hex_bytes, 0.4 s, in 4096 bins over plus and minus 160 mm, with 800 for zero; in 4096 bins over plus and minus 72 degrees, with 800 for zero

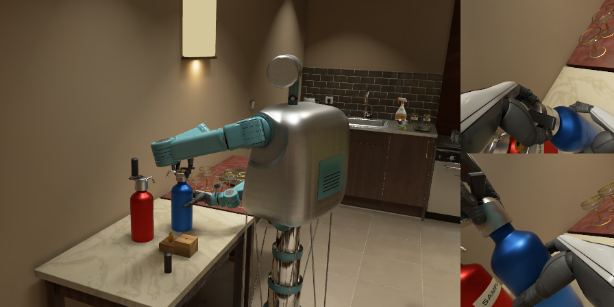R -192 684 1731, -89 24 -39, -40 0 92, 91, tips 17 -7 125, 21 100 126, 4 98 125. L -194 549 1730, -10 99 -8, 79 3 -61, 43, tips 15 -17 124, 24 -76 125, 6 -75 125. Base. Camera 1668, 1 25 97, 100 -3 0

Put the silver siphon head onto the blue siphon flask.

8008008008008008003558008008008008008008008008007F98018018288048EDAE77D9A048A781B6E9840803702857800800800
